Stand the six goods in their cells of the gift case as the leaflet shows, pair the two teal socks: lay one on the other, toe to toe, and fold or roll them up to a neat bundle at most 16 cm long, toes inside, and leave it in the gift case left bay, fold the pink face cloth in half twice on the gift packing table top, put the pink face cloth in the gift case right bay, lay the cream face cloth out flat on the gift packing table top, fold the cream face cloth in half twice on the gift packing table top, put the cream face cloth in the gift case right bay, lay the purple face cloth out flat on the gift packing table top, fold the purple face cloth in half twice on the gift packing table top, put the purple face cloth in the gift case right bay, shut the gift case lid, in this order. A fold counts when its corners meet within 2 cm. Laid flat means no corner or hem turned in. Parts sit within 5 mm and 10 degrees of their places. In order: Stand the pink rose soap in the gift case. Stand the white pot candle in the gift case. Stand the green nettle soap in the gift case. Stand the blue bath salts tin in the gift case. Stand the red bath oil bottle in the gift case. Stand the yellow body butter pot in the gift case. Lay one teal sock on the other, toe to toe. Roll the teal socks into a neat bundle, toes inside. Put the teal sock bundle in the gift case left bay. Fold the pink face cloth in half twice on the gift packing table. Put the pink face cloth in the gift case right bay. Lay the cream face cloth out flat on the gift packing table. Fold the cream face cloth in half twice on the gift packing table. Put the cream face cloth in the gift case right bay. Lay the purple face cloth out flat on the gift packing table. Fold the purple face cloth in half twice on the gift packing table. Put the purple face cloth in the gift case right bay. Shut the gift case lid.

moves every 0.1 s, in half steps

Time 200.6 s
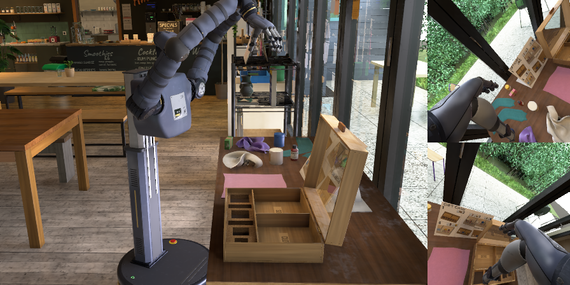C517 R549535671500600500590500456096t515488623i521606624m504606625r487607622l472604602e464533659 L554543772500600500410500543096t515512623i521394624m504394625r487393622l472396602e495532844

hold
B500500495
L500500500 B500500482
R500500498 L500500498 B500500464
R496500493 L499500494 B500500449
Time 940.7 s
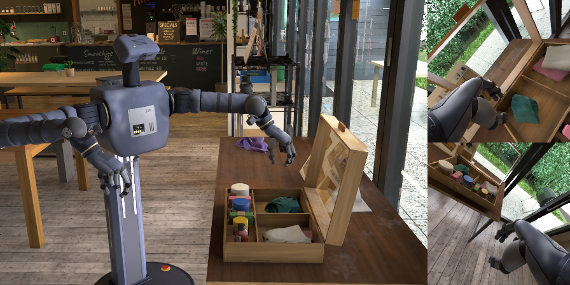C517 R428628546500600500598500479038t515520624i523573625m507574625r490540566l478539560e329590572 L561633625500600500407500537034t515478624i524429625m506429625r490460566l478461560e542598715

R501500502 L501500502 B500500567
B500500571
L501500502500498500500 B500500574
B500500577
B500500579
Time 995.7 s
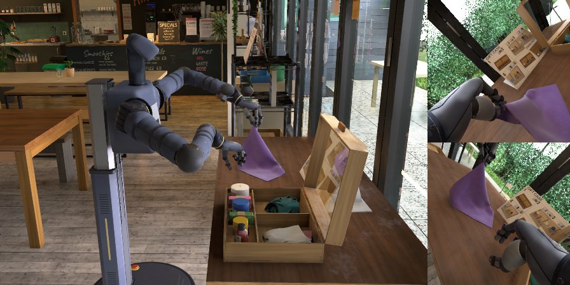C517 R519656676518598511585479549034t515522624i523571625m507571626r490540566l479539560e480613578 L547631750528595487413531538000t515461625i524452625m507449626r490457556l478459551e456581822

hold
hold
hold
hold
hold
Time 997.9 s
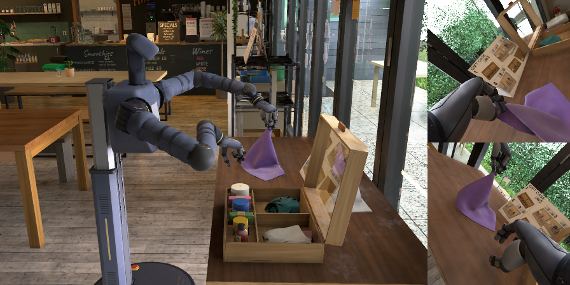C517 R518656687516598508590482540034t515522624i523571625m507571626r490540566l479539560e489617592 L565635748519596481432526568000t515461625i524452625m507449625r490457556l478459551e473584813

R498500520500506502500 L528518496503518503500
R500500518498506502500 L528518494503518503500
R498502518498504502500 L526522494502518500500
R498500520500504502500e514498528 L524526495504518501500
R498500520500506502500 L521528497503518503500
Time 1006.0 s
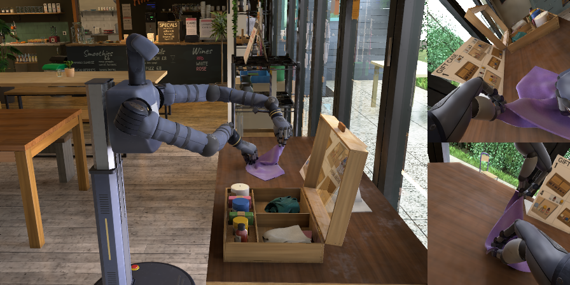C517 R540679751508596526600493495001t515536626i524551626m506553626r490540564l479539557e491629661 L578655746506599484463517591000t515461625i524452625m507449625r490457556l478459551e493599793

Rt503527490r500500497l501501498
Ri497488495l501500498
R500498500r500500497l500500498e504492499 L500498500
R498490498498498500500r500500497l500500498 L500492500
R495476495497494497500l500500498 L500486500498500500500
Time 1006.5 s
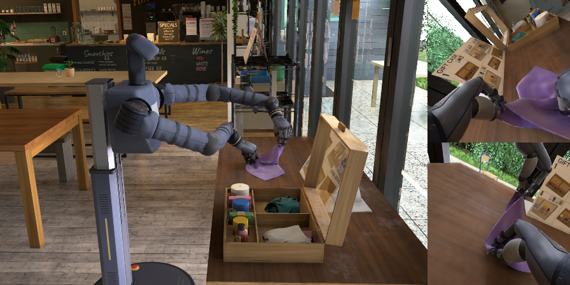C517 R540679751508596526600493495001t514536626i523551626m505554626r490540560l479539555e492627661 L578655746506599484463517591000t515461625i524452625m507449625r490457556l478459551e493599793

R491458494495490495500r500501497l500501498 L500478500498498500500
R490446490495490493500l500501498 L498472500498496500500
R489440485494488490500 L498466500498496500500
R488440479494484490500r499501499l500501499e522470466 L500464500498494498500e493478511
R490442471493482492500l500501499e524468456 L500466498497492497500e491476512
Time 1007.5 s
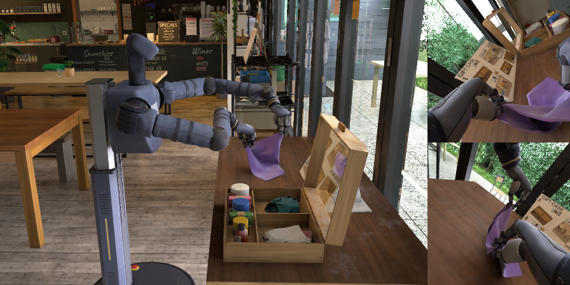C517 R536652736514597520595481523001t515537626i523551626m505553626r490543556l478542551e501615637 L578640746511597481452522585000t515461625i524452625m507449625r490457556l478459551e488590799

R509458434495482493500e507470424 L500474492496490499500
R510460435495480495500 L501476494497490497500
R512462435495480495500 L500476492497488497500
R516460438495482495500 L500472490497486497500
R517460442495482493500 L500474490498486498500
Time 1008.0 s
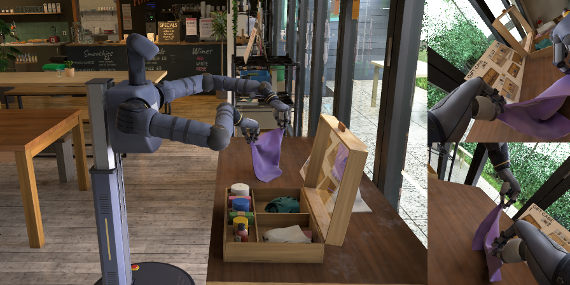C517 R540640717518597518588476542001t515537626i524551626m505553626r490543556l478542551e501607617 L578632743515597479442526577000t515461625i524452625m507449625r490457556l478459551e486587802

R519460445497480493500 L500472490498484498500
R523462444499480496500e484470433 L501472488498482500500
R525462442501480496500 L501472486498480498500
R527462443501480496500 L502472482498480498500
R530462441501480494500 L500472480497480497500
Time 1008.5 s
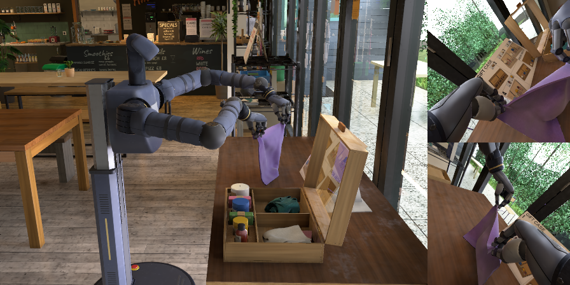C517 R546630701519596521577472558001t515537626i524551626m505553626r490543556l478542551e497600600 L579625740521596481430528566000t515461625i524451625m507449626r490457556l478459551e483579803

R533464442501480494500 L500472480497480497500
R537464445499480496500 L502474480498480498500
R539466445499480496500 L503474478498480498500
R540466448501480494500 L503474478498480498500
R543468452501480494500 L502474480498480498500e500460482
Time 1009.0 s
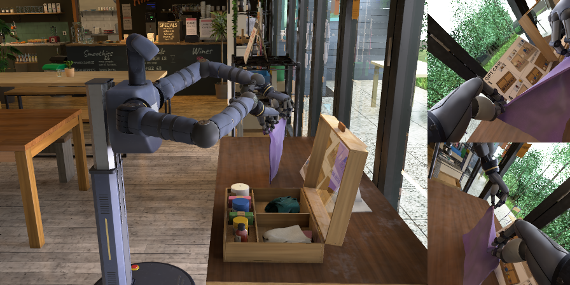C517 R555621688519595524565469570001t516537626i524552626m505553626r490543556l478542551e492596589 L580618734526595483421531553000t515461625i524451625m507449626r490457556l478459551e483567799

R545470455499480496500 L503476478498478498500e502472484
R548472459501478496500 L502480480498474500500e506480483
R549474462500476498500 L502480480500472500500e508486481
R554476461500476498500 L505478479500472498500e510492482
R551478462500478498500 L505480479498472498500e513490478
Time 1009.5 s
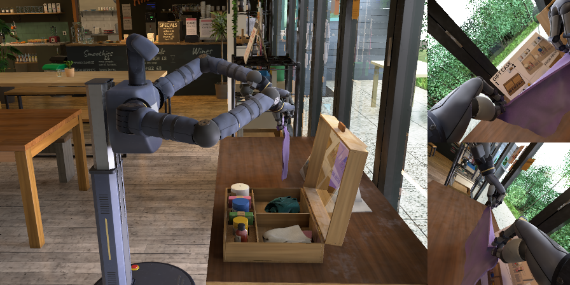C517 R569612676516594530546466582001t516537626i524552626m505553626r490543556l478542551e494596592 L581611728531594489411533531000t515461625i524451625m507449626r490457556l478459551e485562794

R543482471500482498500 L504484482498476498500
R535486479500486498500 L503486486500482498500
R524490485500490500500 L502492492500488500500
R514494491498494500500 L499496496500492500500
hold
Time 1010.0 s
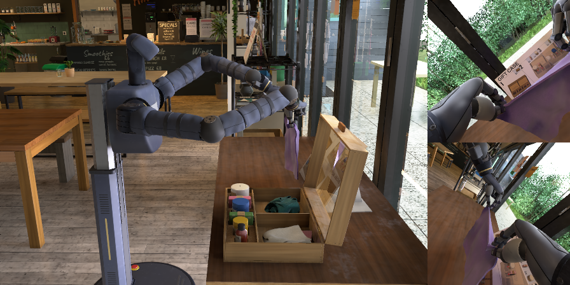C517 R578609670513594532536466587001t516537626i524552626m505553626r490543556l478542551e498595601 L582609725533594494407534516000t515461625i524451625m507449626r490457556l478459551e487560790

R500498498
R498498498500500500500
hold
hold
hold
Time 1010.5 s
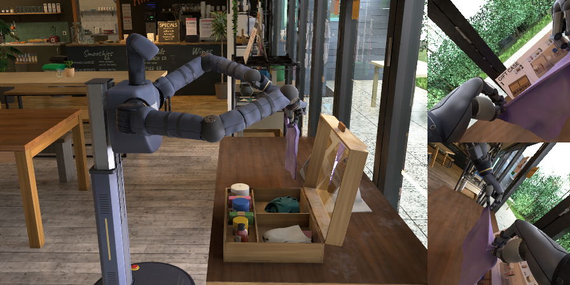C517 R578608670513594532535465587001t516537626i524552626m505553626r490543556l478542551e498595601 L581609725534594494407534516000t515461625i524451625m507449626r490457556l478459551e487560790

hold
hold
hold
hold
hold
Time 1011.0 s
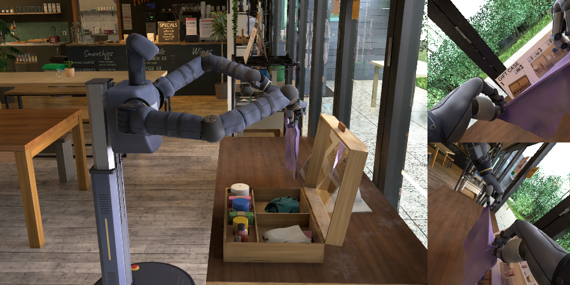C517 R578609670513594532535465587001t516537626i524552626m505553626r490543556l478542551e498595601 L581609725534594494407534516000t515461625i524451625m507449626r490457556l478459551e487560790

hold
hold
hold
hold
hold
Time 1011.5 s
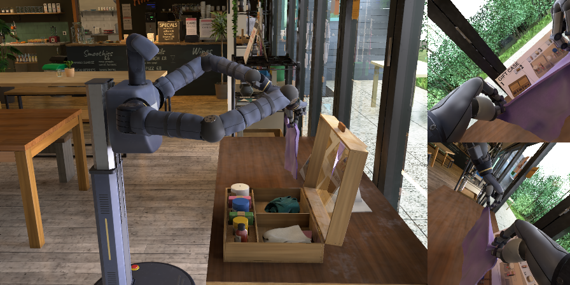C517 R578609670513594532535465587001t516537626i524552626m505553626r490543556l478542551e498595601 L581609725534594494407534516000t515461625i524451625m507449626r490457556l478459551e487560790

hold
hold
hold
hold
hold
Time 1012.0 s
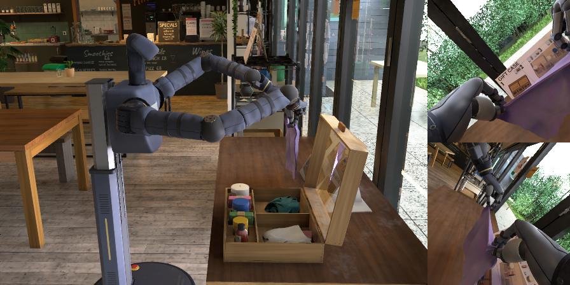C517 R578609670513594532535465587001t516537626i524552626m505553626r490543556l478542551e498595601 L581609725534594494407534516000t515461625i524451625m507449626r490457556l478459551e487560790

hold
hold
hold
hold
hold
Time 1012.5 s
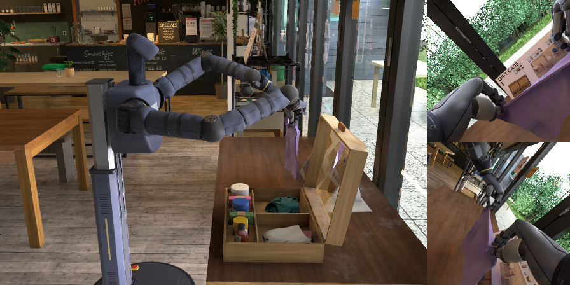C517 R578609670513594532535465587001t516537626i524552626m505553626r490543556l478542551e498595601 L581609725534594494407534516000t515461625i524451625m507449626r490457556l478459551e487560790

hold
hold
hold
hold
R498508500
R498516500 L500502500
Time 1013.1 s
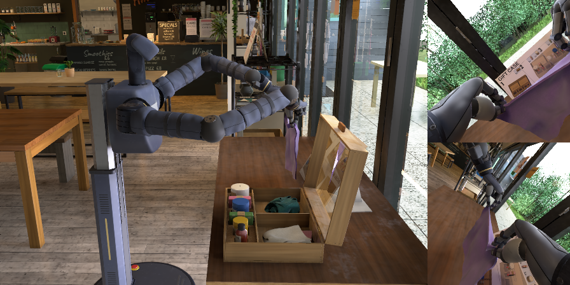C517 R578609671513594532535465587001t516537626i524552626m505553626r490543556l478542551e498595601 L581609725534594494407534516000t515461625i524451625m507449626r490457556l478459551e487560790

R498526498500498500500 L498506500500498500500
R499534496500496500500 L496512499500496500500
R497544497 L492516498500496500500
R492550498500496500500 L490522500500496500500
R488550497498494500500e490522488 L485530501
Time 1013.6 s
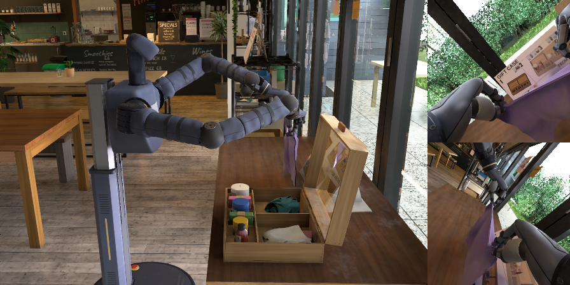C517 R577619670512594533532465588001t516537626i524552626m505553626r490543556l478542551e497601600 L580612724534594495407534513000t515461625i524451625m507449626r490457556l478459551e488561790

R482548498498494500500 L479534501
R473538500498496500500 L469530503502500502500e493506515
R463528500498496502500 L460522503501500504500e488500516
R455520498 L452518504501500504500e483496519
R453518498498498502500 L448518505501500504500
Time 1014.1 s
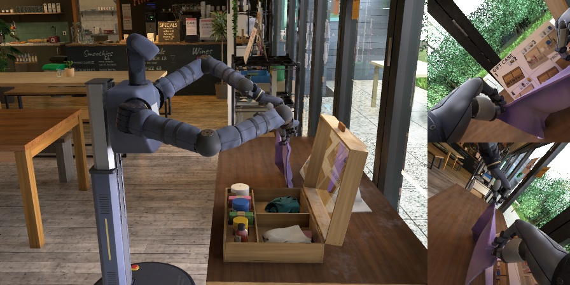C517 R569628671510594532528466590001t516537626i524552626m505553626r490543556l478542551e493606594 L571620725532595496406532513000t515461625i524451625m507449626r490457556l478459551e486563793

R457520501496498501500 L450520503501500506500
R459526501496496501500 L454524504501500506500
R463530500 L458530503501500506500
R466532498498498502500 L460532503
R466534498496498501500 L461534501501502504500
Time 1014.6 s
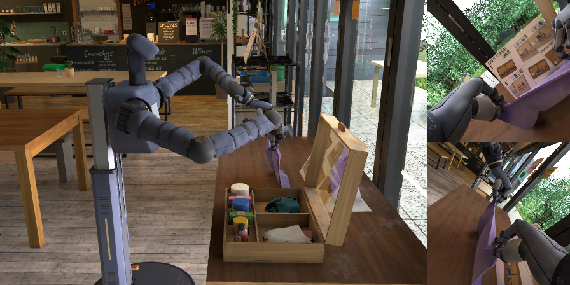C517 R559634671509595530526468591001t516537626i524552626m505553626r490543556l478542551e488610587 L559627725528596496405528513000t515461625i524451625m507449626r490457556l478459551e483565798

R465536500496498501500 L461536501501502506500e493506511
R465538500496498501500 L462536504501500506500
R467536499496498501500 L462536504501500506500
R469536499496498501500e487504485 L465538502501500506500
R471538500496498501500 L465540502501500504500
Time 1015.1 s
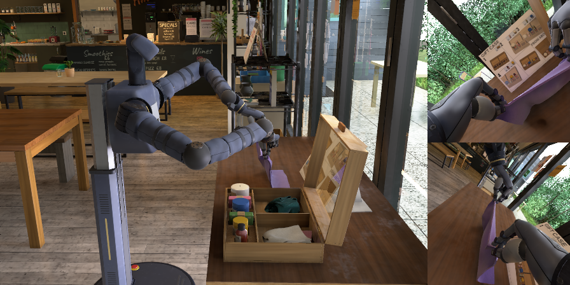C517 R550644671507596527525472593001t516537626i524552626m505553626r490543556l478542551e484613583 L549637725524597496404524514000t515461625i524451625m507449626r490457556l478459551e482568800

R471538500498498502500 L464540504501500504500
R469538499498498502500 L464540504501500506500
R469538499496498501500 L467540503
R469536499496498501500 L465540502501500504500
R469536499496498501500 L465540502501500504500
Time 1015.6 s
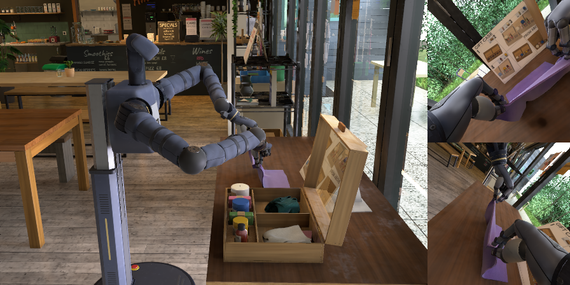C517 R542654672506597525523474594001t516537626i524552626m505553626r490543556l478542551e481616581 L540647725520598497403520514000t515461625i524451625m507449626r490457556l478459551e483574802

R469536499496498501500 L467538503501500504500e499534512
R473532500 L470534504
R478526499498498502500 L474528505502500502500
R484518498 L481520502
R490512498498498500500 L489512502
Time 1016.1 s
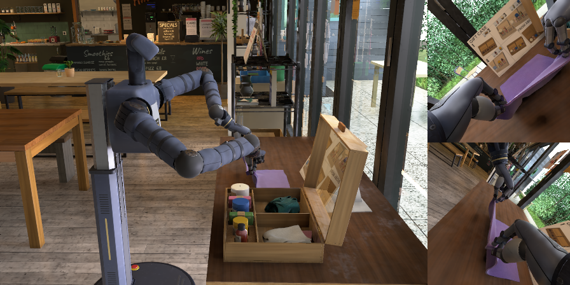C517 R536661672505597523522476595001t516537626i524552626m505553626r490543556l478542551e478619579 L533655726518598498403518513000t515461625i524451625m507449626r490457556l478459551e483581804

R494506499 L494506501
L498502502500502502500
hold
R498502498
hold
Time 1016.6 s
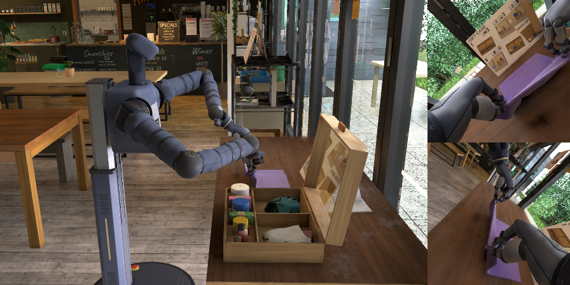C517 R536661672505597523521477595001t516537626i524552626m505553626r490543556l478542551e478619579 L532656726517598497403518514000t515461625i524451625m507449626r490457556l478459551e483581804

hold
R496502499498500500500 L495504503
R492506498 L491508502502498502500
R486510499496500501500 L485514501501498504500
R482516498494498501500 L482518500501498504500
